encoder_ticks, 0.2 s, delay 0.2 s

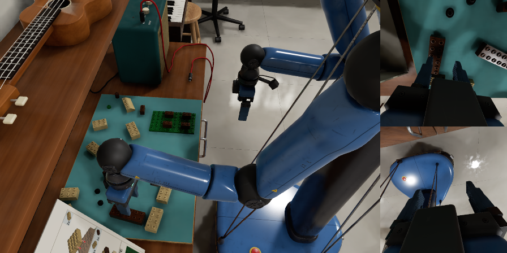R joints 0 -41 138 0 -97 0, 191 -216 741, 0 0 -100, 0 -100 0, 94. L joints -2 14 94 0 -108 -8, 519 199 758, 0 -1 -100, -18 -98 0, 45. Torso joints 594. Base. Camera 331 558 1510, 4 -65 -76, -100 -8 1
2050,1584,3621,2048,939,2046,94,2024,2211,3118,2052,818,1954,45,594,0,0,2048

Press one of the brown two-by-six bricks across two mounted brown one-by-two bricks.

2049,1584,3620,2048,939,2047,94,2051,2221,3109,2046,815,1919,45,594,0,0,2048
